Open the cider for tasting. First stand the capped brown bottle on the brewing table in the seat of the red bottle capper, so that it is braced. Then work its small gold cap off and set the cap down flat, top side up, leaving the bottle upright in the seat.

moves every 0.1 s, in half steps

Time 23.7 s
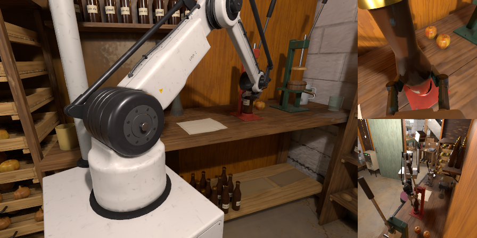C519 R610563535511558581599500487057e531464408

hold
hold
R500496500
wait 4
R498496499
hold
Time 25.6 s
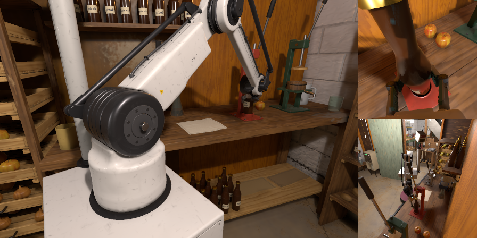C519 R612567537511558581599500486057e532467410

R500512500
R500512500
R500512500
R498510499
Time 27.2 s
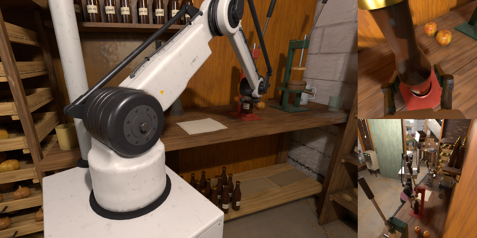C519 R612570537511558581599500487082e533468410

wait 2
R498490495503500499500
R499476488
R497454477505500498500
R497434468507500499496
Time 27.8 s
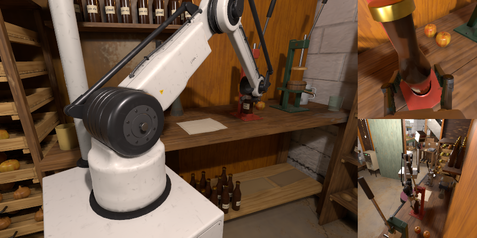C519 R611567535511557582599500486082e532466409

R495416463509500500500
R496406463509500500486
R497398468507500499500
R498394475507500499486
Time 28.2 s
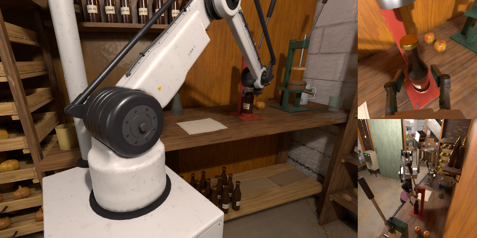C519 R611553530512553584599500486067e528456402

R496396479507500499500
R498402484507500499493
R499418487
R500436489
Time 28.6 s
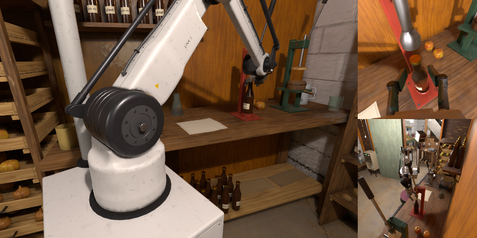C519 R610538527512551585599500486054e524448396

R501460494
hold
hold
R500498500
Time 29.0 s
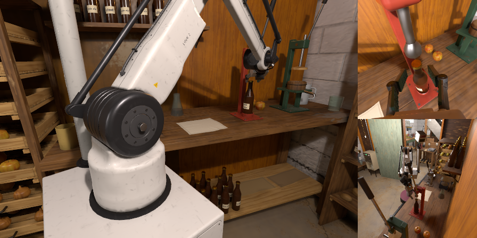C519 R610532526512550586599500486054e522446394

hold
hold
R500500509500500500497
R502500521
R503500532500500500493
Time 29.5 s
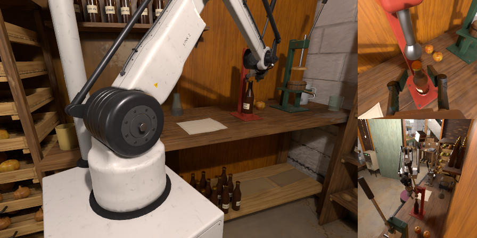C519 R610532527512550586599500486049e522446395

R504500537500500500493
R504500535
R502500529
R502500521
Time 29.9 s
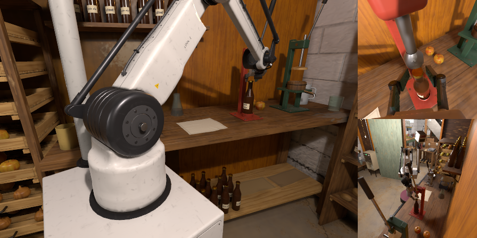C519 R611532532512550586599500486044e523449398

hold
R500500504
R499500502500500500481
hold
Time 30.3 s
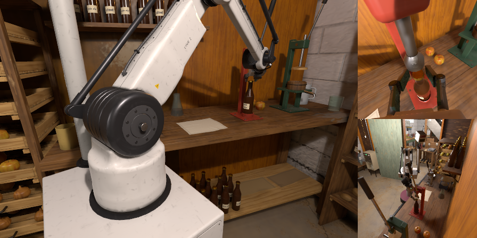C519 R611532534512550586599500486037e524450398

hold
hold
hold
R501498498500500500492
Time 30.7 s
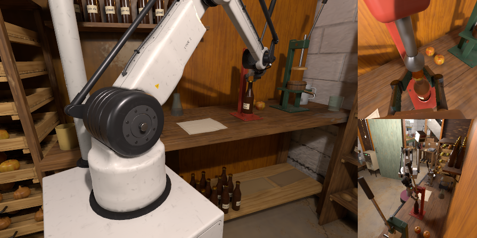C519 R611532534512550586599500486030e524450399

hold
R501494498
R500490500
R500488500
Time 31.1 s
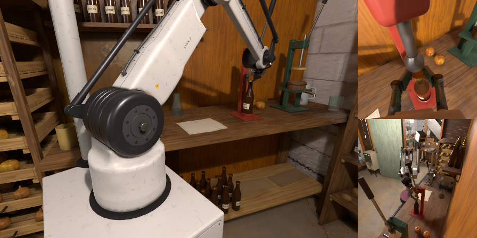C519 R611531534512550586599500486030e523449398

R500488500
R500490500
hold
hold
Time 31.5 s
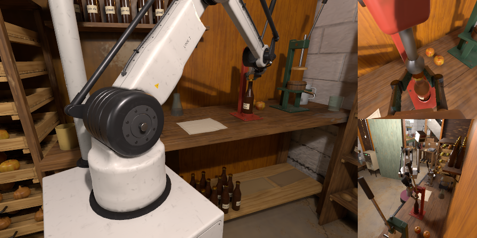C519 R611529534512550586599500486030e523449398

hold
hold
R498500484
R494500464
R490500434
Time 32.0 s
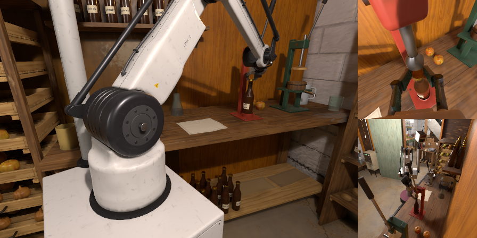C519 R611529531512550586599500486030e523448397

R482506411
R471528406
R457554413
R446580439
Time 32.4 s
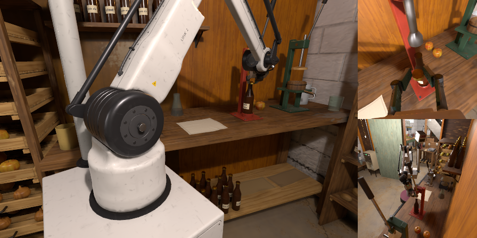C519 R606534517512549586599500486030e520442390

R436598461
R434608477
R433612484
R432612485
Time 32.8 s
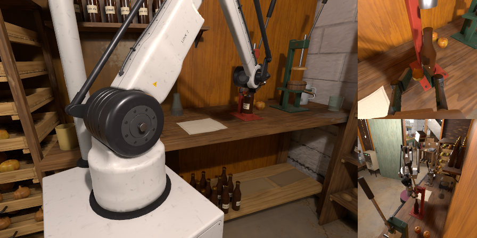C519 R597549513512549586599500486030e520444392

R434614486
R440618487
R448620490
R464622493
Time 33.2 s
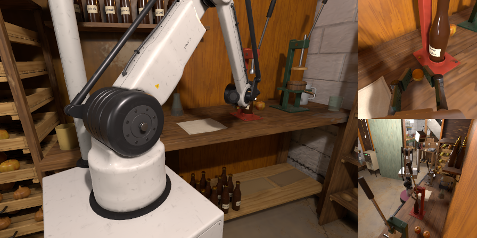C519 R587567511512549586599500486030e523450399

R478618495
R490602498
R496580498
R498558499
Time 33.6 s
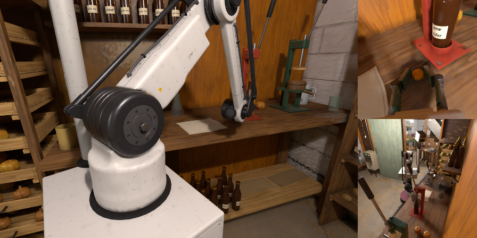C519 R585585510512550586599500486030e529460406

R500540500
R500524500500500500500
hold
hold
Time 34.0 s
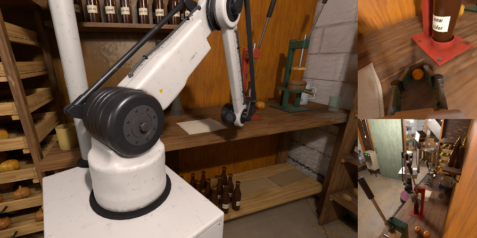C519 R585589510512550586599500486030e531464408

hold
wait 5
R502502501500500500519
hold
hold
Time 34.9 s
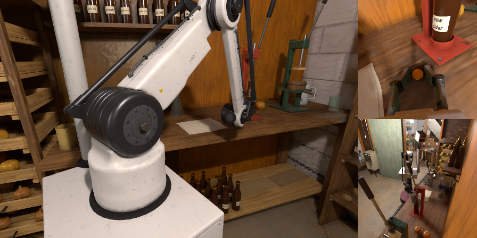C519 R585590510512550586599500486037e531464408

R500500500
hold
hold
R500492500500500500504
R500476500
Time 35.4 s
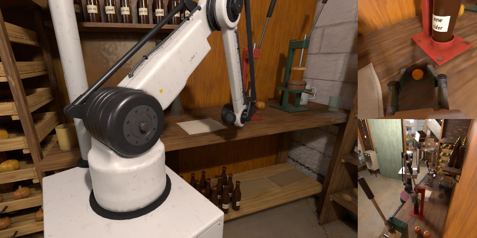C519 R585589510512550586599500486053e531464408

R500454496500500500514
R498430490
R497412477497500501533
R495404463494500499500
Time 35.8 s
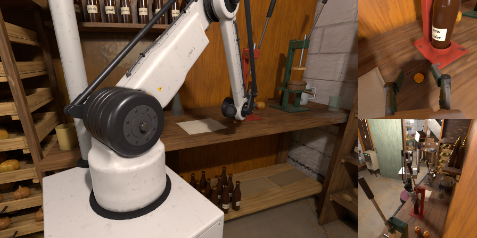C519 R585582509512550586599500486069e528457404

R493402451493500501540
R491406446491500500531
R493418451493500501527
R494436460
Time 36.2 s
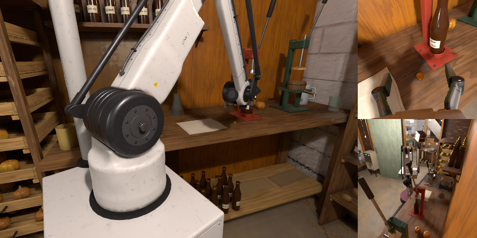C519 R584567502512554583599500487120e520444393

R496458474497500501500
R498478486
hold
hold
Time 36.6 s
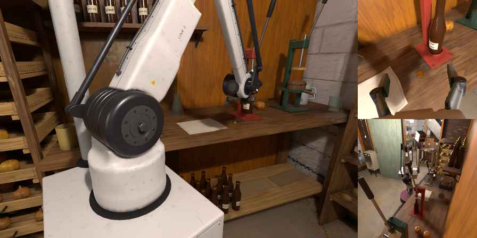C519 R583560498511555582599500487126e517440389

hold
hold
hold
hold
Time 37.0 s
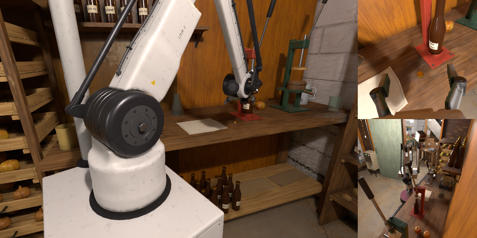C519 R583560498511555583599500487126e517440389

hold
hold
hold
hold
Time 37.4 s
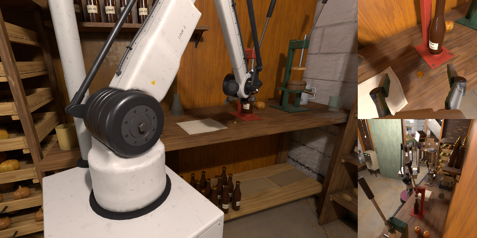C519 R583560498511555583599500487126e517440389

done
